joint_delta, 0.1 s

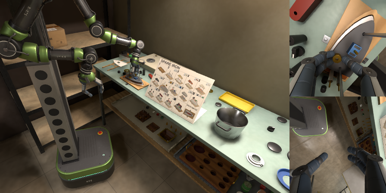R joints -3 -48 130 0 -104 1, 161 -217 164, 31 1 -95, 95 4 31, 49, tips 0 -34 146, 12 32 147, -12 32 147. L joints -3 18 55 31 -98 50, 506 140 56, 1 0 -100, -65 -76 -1, 17, tips 0 18 144, 12 -16 146, -12 -16 146. Torso joints 839. Base. Camera 152 -1129 775, 27 76 -59, 95 -31 4

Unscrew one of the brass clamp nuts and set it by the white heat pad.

R500500500500500500501t500500500i500500500m500500500 L463559409345413230499t500500500i500501500m500500500 B500500500
